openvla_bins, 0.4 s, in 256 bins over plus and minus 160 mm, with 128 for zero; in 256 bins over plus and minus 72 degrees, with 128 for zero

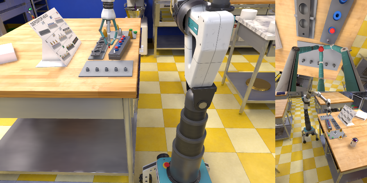R -176 -297 1205, -5 87 50, 92 23 -31, 16, tips 0 -15 198, 12 8 199, -12 7 199. Base. Camera 1438, -2 -83 -56

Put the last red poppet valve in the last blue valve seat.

151 96 185 145 123 124 2 128 126 129 130 129 129 126 129 129 128 128 128
